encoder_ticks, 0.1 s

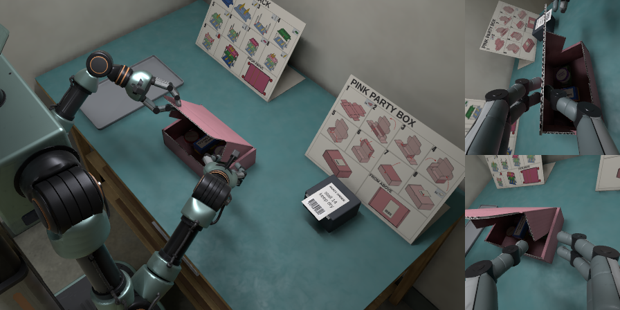R joints -7 19 127 45 -69 88, 491 -166 182, 61 52 -60, 40 -85 -34, 39, tips 0 -29 146, 12 28 147, -12 28 147. L joints -1 -3 127 40 -83 -6, 494 72 225, 54 -67 -51, -71 -4 -70, 0, tips 0 7 144, 12 -7 146, -12 -7 146. Torso joints 756. Base. Camera -4 -785 1231, 40 47 -79, 77 -64 0
1963,2263,3496,2558,1258,3053,39,0,-29,146,12,28,147,-12,28,147,2034,2013,3494,2507,1102,1981,0,0,7,144,12,-7,146,-12,-7,146,756,0,0,2048

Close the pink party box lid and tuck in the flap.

2123,2236,3340,2590,1121,3018,67,0,-44,146,12,43,147,-12,42,147,2036,2014,3490,2508,1103,1981,0,0,-9,136,12,6,140,-12,5,140,755,0,0,2048
